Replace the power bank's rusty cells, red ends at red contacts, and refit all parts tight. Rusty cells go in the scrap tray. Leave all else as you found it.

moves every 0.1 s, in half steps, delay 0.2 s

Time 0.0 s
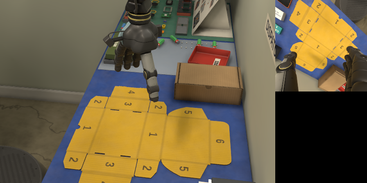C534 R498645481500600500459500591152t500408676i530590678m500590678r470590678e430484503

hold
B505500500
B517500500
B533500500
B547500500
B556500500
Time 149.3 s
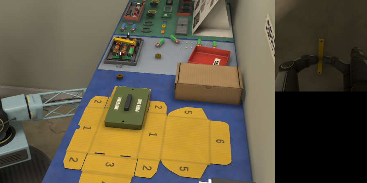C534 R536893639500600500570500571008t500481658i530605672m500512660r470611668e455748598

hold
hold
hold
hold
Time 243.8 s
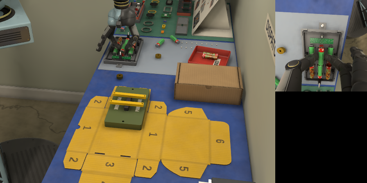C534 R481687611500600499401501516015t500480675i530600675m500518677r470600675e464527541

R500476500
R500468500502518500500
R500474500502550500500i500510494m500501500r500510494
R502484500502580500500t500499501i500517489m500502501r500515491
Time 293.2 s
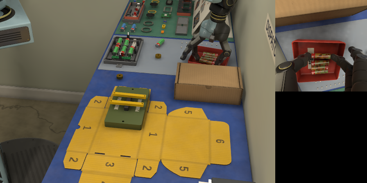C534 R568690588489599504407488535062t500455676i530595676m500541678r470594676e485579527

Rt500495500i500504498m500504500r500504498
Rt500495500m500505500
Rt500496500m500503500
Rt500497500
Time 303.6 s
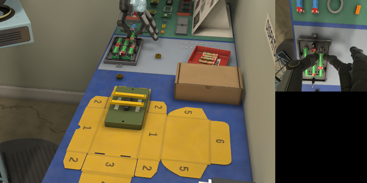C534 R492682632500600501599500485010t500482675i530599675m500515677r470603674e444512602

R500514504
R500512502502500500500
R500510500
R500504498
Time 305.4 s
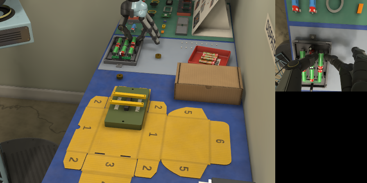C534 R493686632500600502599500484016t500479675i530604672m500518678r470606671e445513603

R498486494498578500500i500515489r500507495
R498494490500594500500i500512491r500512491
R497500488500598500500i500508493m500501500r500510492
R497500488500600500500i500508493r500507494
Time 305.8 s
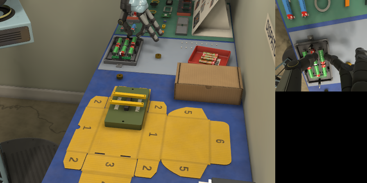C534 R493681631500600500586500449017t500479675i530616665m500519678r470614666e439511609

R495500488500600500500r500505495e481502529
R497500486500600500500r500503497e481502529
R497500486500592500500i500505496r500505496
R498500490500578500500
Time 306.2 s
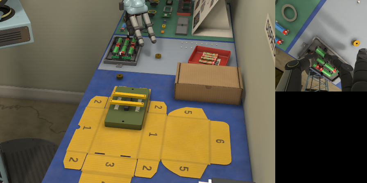C534 R493681629500600500533500406018t500478675i530620662m500520678r470620661e435512615

R498500496500552500500i500505496
R502500496500524500500r500501499
hold
R500500500
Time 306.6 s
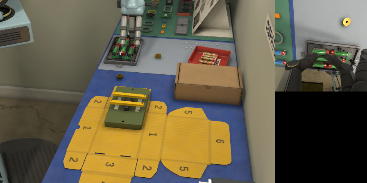C534 R492681627500600500486500401018t500478675i530624657m500520678r470625657e433512619

hold
hold
hold
hold
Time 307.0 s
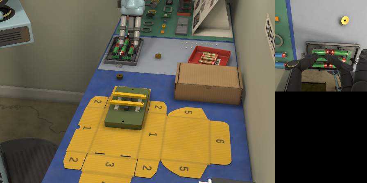C534 R492681627500600500485500401018t500478675i530623659m500520678r470625657e433512619

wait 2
R502508500
R504518502500498500500
R502524500
R500526500502500500500t500499501
R498528498504502500500
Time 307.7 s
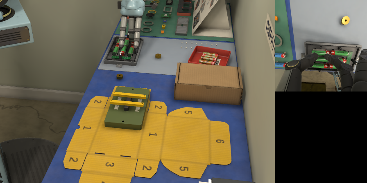C534 R493683627500600500486500401018t500479675i530623659m500520678r470625657e435514620

R498532500506502500500
R500528500502502500500
R500528500t500503499i500500499m500494499r500497502
R500528502494500500500t500509497i500497503m500486496r500494505
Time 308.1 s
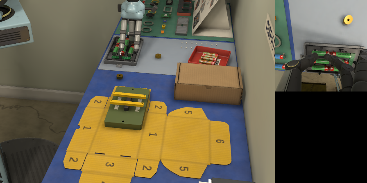C534 R493685627501600503485503401018t500479675i530623659m500520676r470625657e437514617

R500524500t500515494i500494505m500476491r500493506
R500510496494502502500t500516494i500493506m500477490r500492506
R498492492t500494504i500506495m500512505r500505496
R498476494t500490505i500507494
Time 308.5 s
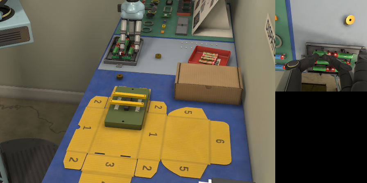C534 R493686629501600502486502401000t500485671i530618663m500505672r470619662e437515619

R498468498t500491504i500505496
R500478500i500504497
R502492500
hold
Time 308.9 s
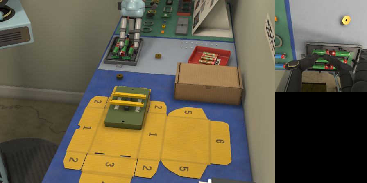C534 R492682627500600500485500401017t500478676i530623659m500519678r470624657e433513619

hold
hold
hold
hold
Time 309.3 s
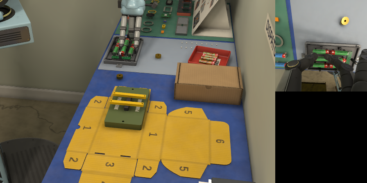C534 R493681627500600500485500401019t500478676i530624658m500520678r470625657e433513619

R500482492500496500500t500497500m500504500
R499468480500492500500t500493500m500508500
R498468454500482500500t500490500m500511500
R497484428500470500500t500488500m500512500
R500496402500460500500t500488500m500512500
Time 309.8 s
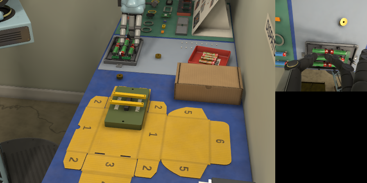C534 R492677625500600500488500401027t500474676i530624658m500524678r470625657e431509616

R499500386500454500500t500488500m500512500
R497500380500452500500t500488500m500512500
R497500382500452500500t500487500m500512500
R499500386498454500500t500487500m500512500
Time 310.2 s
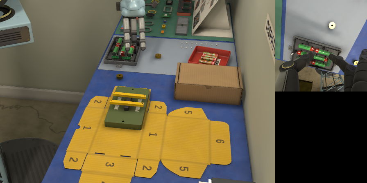C534 R492676605500600500517500401054t500461676i530624658m500538678r470625657e436505599

R497500386498454500500t500487500m500512500
R497500390498454500500t500487500m500512500
R497500388500454500500t500487500m500512500
R497500388500456500500t500487500m500511500
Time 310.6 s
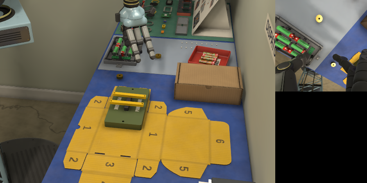C534 R491676583500600500548500412082t500447676i530624658m500552678r470625657e439503582

R497500388500456500500t500487500m500511500
R497498390498456500500t500487500m500511500
R497498390498454500500t500486500m500512500
R497500390498454500500
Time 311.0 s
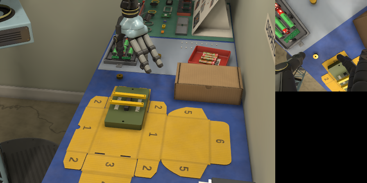C534 R491676560500600501573500432111t500432676i530624658m500566678r470625657e440502564

R497502388500454500500
R499500386500456500500t500498499
R499498386498454500500e493508430
R498500400498460500500e494508446
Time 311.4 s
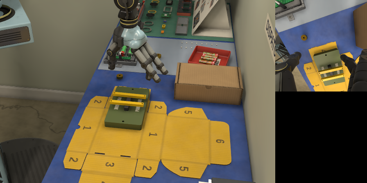C534 R490676538500600500591500459131t500421677i530624658m500576678r470625657e439503546

R496500420498468500500
R498500452500482500500
R499500480500492500500
hold
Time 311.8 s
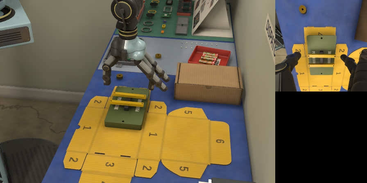C534 R490676520500600500599500483131t500421676i530624658m500576678r470625657e438504536

hold
hold
hold
hold
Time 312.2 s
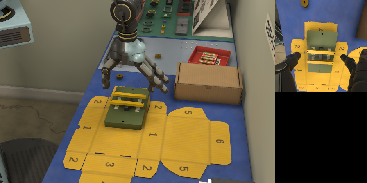C534 R490676519500600500599500485131t500421676i530624658m500576678r470625657e438504536

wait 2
R500512500500502500500
R500526500500504500500
R502532500
R502528500
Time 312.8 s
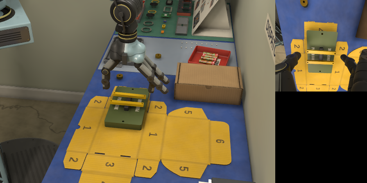C534 R490679519500600500599500484131t500421676i530624658m500576678r470625657e440506536

R500524500
R500522500
R500514500
hold
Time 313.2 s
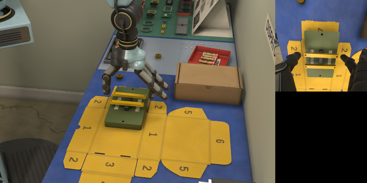C534 R490684519500600500599500483131t500421676i530624658m500576678r470625657e443509534

hold
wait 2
Rt500505500m500497500
Rt500508500m500494500
Rt500511500m500490500
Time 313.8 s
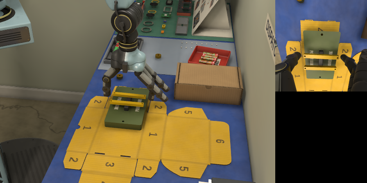C534 R490684519500600500599500483130t500422676i530624658m500576678r470625657e444510534

Rt500510500m500489500
Rm500495500
Rt500502500m500500499
Rt500498501i500500499m500492501r500499501
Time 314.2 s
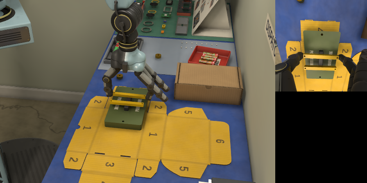C534 R490684519500600500599500483112t500432676i530624658m500567678r470625657e444510534

R500498500500498500500t500503502i500496503m500482501r500495504
Rt500509502i500493506m500475501r500491507
R500498500t500512501i500492506m500481500r500492507
R500488500t500519501i500494504m500479499r500492506
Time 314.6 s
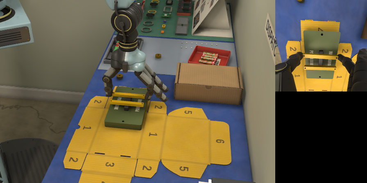C534 R490684519500600500599500484110t500429676i530617664m500561679r470620661e444509534

R500474502500502500500i500495504r500492506
R498460508i500493505m500478499r500492505
R499458518t500517501i500492505r500492505
R498470544t500516501i500496502r500492505
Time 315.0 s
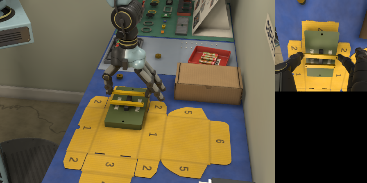C534 R490680519500600500599500483109t500430676i530610669m500562678r470610668e441507536

R495486572r500492505
R495498602i500498501r500493504
R493500620i500495503r500496502
R494500630
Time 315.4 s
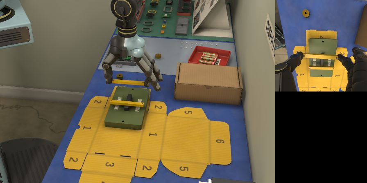C534 R489676532500600500599500483109t500430676i530605671m500562678r470601674e438503545

R494500634r500498501
R492500634
R492500632
R492500632502498500500
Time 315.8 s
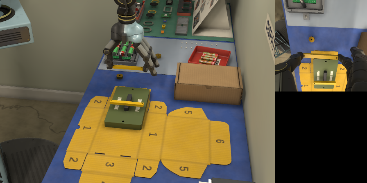C534 R488676558500600500599500483108t500431676i530600674m500563678r470599675e439501561

R494500632
R492500632
R494500632
R492500632
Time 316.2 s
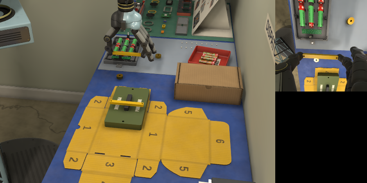C534 R487676585500600500599500484109t500431676i530600675m500562678r470598675e438501578

R494500630500498500500
R492500628
R494500624
R493510604
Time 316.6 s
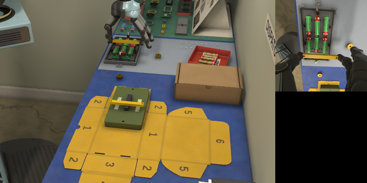C534 R485676611500600499599500485109t500431676i530600675m500562678r470598675e435503594

R496522580
R498534548
R501538522
R500526506
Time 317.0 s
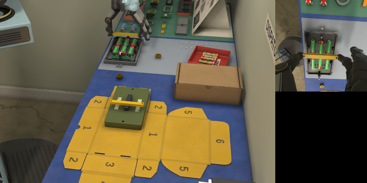C534 R484680628500600499599500485109t500431676i530600675m500562678r470598675e436508606

R500510500502500500500
hold
hold
hold
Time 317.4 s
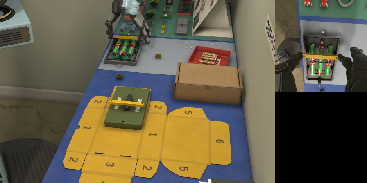C534 R484683629500600500599500485109t500431676i530600675m500562678r470598675e438510607

hold
R500500500
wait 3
R504504500500498500500t500519500m500472498
R506510500t500528500i500500499m500459495
R506516498t500529499m500457494
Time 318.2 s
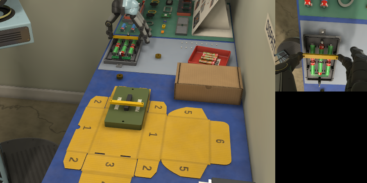C534 R484683629500600500599500485108t500431676i530600675m500562678r470598675e438510607

R502516498i500499500
R500516500i500496502r500499500
R500518500
hold
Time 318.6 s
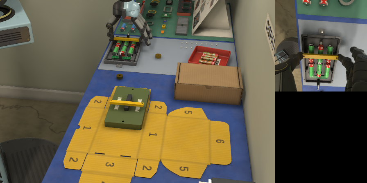C534 R485686629500600500599500486108t500431676i530599675m500562678r470598676e441512607

Ri500498501r500498501
hold
hold
Rt500514501m500478500
Rt500501500i500501500m500500501r500501499
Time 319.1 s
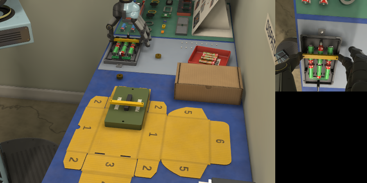C534 R485687629500600500599500486108t500431676i530595676m500562678r470595676e441513607

Rt500499500m500501500
hold
Rt500500501i500499500m500499500
Rt500499501i500499500m500501500
Rt500495501i500501499m500505500r500502499
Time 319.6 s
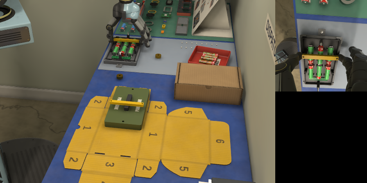C534 R485688629500600500599500486113t500428676i530596676m500564678r470596676e442513608

Rt500489501i500515491m500512500r500514493
Rt500489500i500520488m500512500r500517490
Rt500493500i500519488m500508500r500516490
Rt500498499i500514490r500515489
Rt500501500i500511492r500512491
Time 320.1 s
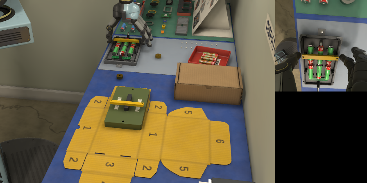C534 R485688629500600500599500486134t500418677i530610668m500575678r470609669e442513608

R500486498t500502500i500508494r500509493
R500464494t500503500r500505496
R499446480
R500442458t500502500
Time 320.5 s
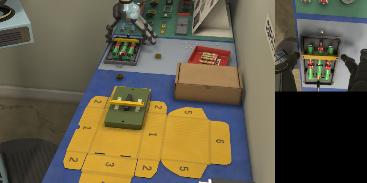C534 R485686629500600500599500486135t500418676i530624658m500577678r470623659e440511607

R503456426
R503476396
R504492374
R504498366
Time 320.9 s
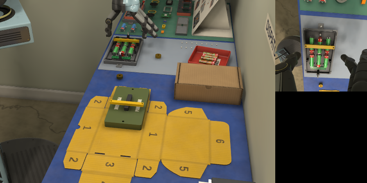C534 R485676618500600500599500486133t500421676i530624657m500577678r470625657e435504596

R504500364
R504500364
R504502364
R506500364i500500499
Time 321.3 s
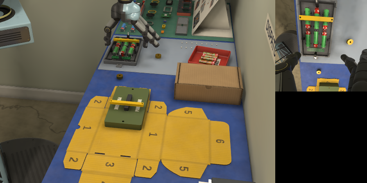C534 R486676592500600500599500486133t500421676i530624657m500577678r470625657e437501579

R504500362e506498414
R504500362i500501499e502500412
R504500362i500505496e500502416
R504500366i500505496e498504420
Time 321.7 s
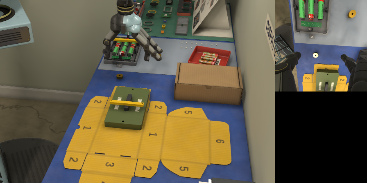C534 R487676564500600501599500486132t500421677i530621660m500577678r470625657e439501562

R504498364i500503497e496506420
R504500364e494508420
R504500364e493512424
R504500370498502500500e493512428
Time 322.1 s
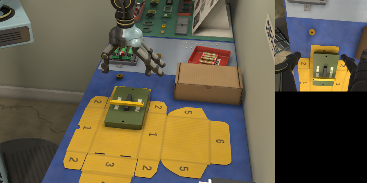C534 R487676537500600501599500486132t500421677i530624658m500577678r470625657e438502544

R503498384i500503497
R502500406
R501500440i500504496
R501500472
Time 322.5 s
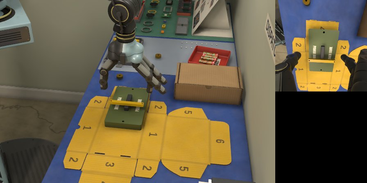C534 R488676512500600501599500485132t500421677i530622659m500577678r470625657e436505531

hold
hold
hold
hold
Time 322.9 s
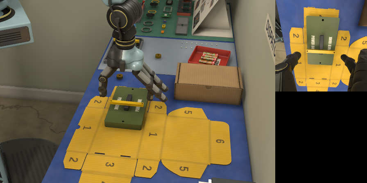C534 R488676506500600500599500485132t500421677i530622659m500577678r470625657e436505529

hold
R500500502
hold
R500498502
hold
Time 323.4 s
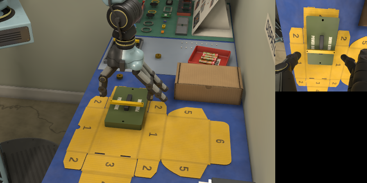C534 R488676507500600500599500485132t500421677i530622659m500577678r470625657e436505529

hold
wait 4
R500514502
R498528502
R496536502
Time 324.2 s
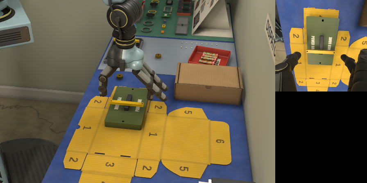C534 R488676507500600500599500485132t500421677i530622659m500577678r470625657e437506529

R496530500
R498524500
R500522500
R500516500
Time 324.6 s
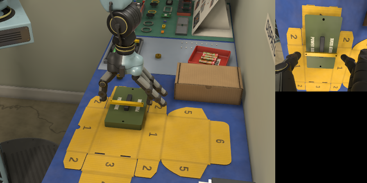C534 R488682507500600500599500485132t500421677i530622659m500577678r470625657e441509528

hold
hold
hold
hold
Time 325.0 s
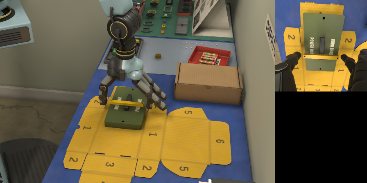C534 R488685507500600500599500485132t500421677i530622659m500577678r470625657e442511527

Rt500503500i500503497m500497500
Rt500506500m500494500
Rt500509500m500491500
R500498500500498500500t500509499i500503497m500489500
Rt500508499m500496500
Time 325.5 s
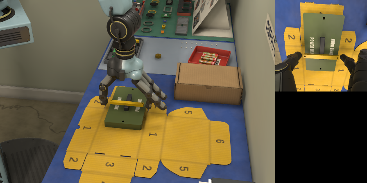C534 R488685507500600500599500485122t500426677i530621660m500571678r470625657e442510527

Rt500506500m500496500
Rt500495500m500496500
Rt500500501i500501499m500486501r500497502
Rt500507502i500497502m500478501r500493506
